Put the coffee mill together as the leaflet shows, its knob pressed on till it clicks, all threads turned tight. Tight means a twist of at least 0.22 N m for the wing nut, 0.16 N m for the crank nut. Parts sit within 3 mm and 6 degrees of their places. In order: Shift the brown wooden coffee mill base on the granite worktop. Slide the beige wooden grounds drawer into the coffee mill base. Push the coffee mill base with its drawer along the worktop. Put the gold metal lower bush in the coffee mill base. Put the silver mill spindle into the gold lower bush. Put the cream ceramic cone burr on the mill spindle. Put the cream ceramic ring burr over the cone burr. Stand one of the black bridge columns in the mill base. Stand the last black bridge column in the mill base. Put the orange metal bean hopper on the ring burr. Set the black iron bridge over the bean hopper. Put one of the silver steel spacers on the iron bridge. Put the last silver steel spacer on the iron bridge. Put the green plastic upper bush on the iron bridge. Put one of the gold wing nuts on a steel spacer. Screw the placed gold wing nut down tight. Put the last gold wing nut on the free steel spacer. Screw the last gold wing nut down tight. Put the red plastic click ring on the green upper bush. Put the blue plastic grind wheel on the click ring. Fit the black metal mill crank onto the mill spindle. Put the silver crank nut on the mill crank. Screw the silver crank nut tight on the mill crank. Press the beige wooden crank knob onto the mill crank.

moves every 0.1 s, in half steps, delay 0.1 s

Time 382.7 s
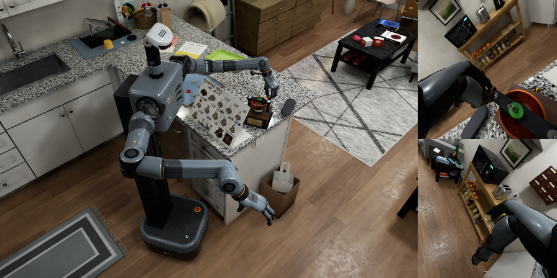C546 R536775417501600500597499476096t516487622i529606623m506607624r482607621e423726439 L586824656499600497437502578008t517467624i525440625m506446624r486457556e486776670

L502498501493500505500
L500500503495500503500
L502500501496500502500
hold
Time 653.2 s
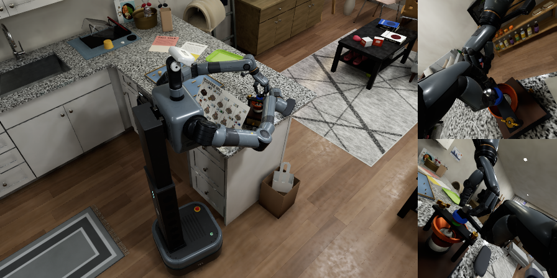C546 R589821651504582557504443582000t517536623i524548623m506557625r486543556e553784522 L571820660499600500407499537021t517473623i525438623m506434624r487459559e464780668

L503500500501396498500
L503500500500396500500t502496499
L503502500500394500500t499500501i500495502m500500501r500500507
L502504501502392501500t500497500i500498501m500502500
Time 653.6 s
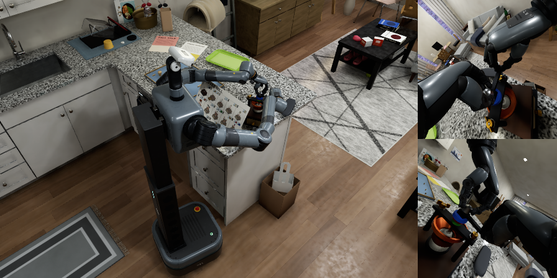C546 R589821651504582557505443582000t517536623i524548623m506557625r486543556e553784522 L572820660500600498408499460019t518471622i525438623m506433624r487459559e460788666

L502502501502394501500t500491498i500502499m500506498r500500503
L500502500502428501500t502483495i499508498m500508497r500500497
L500502500502474504500m500508497r500500497
L499502502502530504500t502486496m500509497r500500497
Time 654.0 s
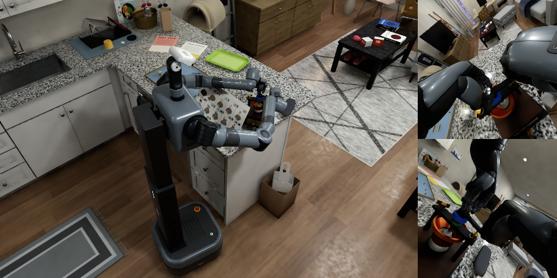C546 R589821651504582557505442582000t517537623i524548623m506557625r486543556e553784522 L572820659501600499448500414016t516468622i525437624m506434624r487460563e471792658

L499502504500580503500t502490497i500504499m500508497r500500497
L499502504499602502500i500505499m500507498
L499502504500606500500t500488496m500508497r500499497
L502502501498606499500t498487496i500506498m500509497
